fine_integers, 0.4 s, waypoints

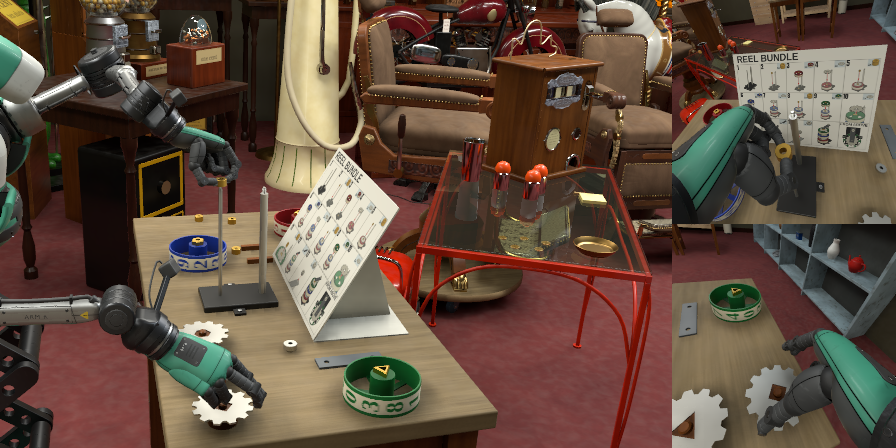R 471 -547 63, 34 36 -87, 77 -64 4, 96, tips 15 -10 123, 24 102 125, 6 104 125, -10 40 66, -21 39 60. L 528 -123 252, 24 -40 -88, -90 -44 -4, 8, tips 17 -31 107, 18 -62 108, 7 -45 62, -10 -43 56, -22 -42 51. Base. Camera 308 -1595 736, 28 89 -35, 96 -28 5
47124,-54743,6253,-25895,-12358,-7131,9600,1517,-1026,12324,2380,10227,12548,602,10387,12529,-1016,3982,6605,-2126,3911,6010,52754,-12335,25159,24141,-15184,6347,763,1747,-3051,10656,1800,-6154,10849,650,-4475,6230,-1004,-4316,5571,-2193,-4171,5064,0,0,0

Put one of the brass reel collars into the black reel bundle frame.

47082,-54699,6279,-25898,-12364,-7132,9600,1514,-1104,12306,2393,10414,12547,605,10371,12530,-1026,3986,6603,-2095,3913,5993,52930,-12341,9726,24128,-15173,6395,0,1758,-3639,10303,1979,-5155,10346,652,-4479,6224,-1017,-4343,5559,-2155,-4171,5058,-4,8,1
